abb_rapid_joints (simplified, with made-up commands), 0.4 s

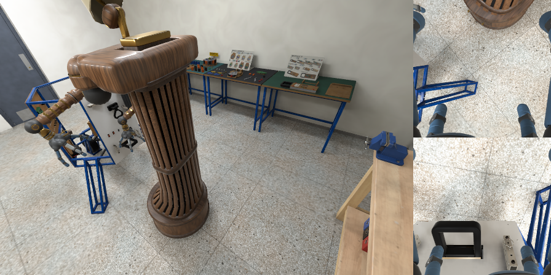R joints 36 54 -118 80 55 -62 19, 577 -119 656, -1 0 -100, 71 70 -1, 195, tips 0 -120 174, 119 0 173, 0 119 174, -119 0 173. L joints -30 82 110 115 -87 -97 -93, 465 352 986, -24 -35 -91, -97 12 21, 195, tips 0 110 179, 110 0 179, 0 -110 179, -110 0 179. Torso joints 460. Base. Camera -820 718 1759, 41 -68 -61, -88 -46 -7
T_ROB_R: MoveAbsJ [35.7,54.3,-118.4,80.3,54.5,-61.6,18.5], v10, fine, tool0;
T_ROB_R: g_MoveTo 195.4;
T_ROB_R: Set_thumb [0.0,-119.5,173.8];
T_ROB_R: Set_index [119.0,0.3,173.4];
T_ROB_R: Set_middle [0.1,118.8,173.6];
T_ROB_R: Set_ring [-118.9,0.0,173.5];
T_ROB_L: MoveAbsJ [-30.0,81.6,110.3,115.4,-86.6,-96.7,-93.1], v10, fine, tool0;
T_ROB_L: g_MoveTo 195.4;
T_ROB_L: Set_thumb [0.0,109.7,178.8];
T_ROB_L: Set_index [109.8,0.0,178.8];
T_ROB_L: Set_middle [0.0,-109.8,178.8];
T_ROB_L: Set_ring [-109.8,0.0,178.8];
Set_torso [459.5];
Set_base [0.0,0.0,0.0];

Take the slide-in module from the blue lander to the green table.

T_ROB_R: MoveAbsJ [32.4,52.4,-116.6,73.7,55.3,-59.2,15.7], v80, fine, tool0;
T_ROB_R: Set_thumb [0.0,-119.4,173.9];
T_ROB_R: Set_index [119.3,0.3,173.2];
T_ROB_R: Set_middle [0.1,119.4,173.2];
T_ROB_R: Set_ring [-119.4,0.0,173.4];
T_ROB_L: MoveAbsJ [-30.4,80.5,109.5,115.2,-86.2,-98.0,-136.5], v20, fine, tool0;
Set_base [0.1,0.0,0.0];
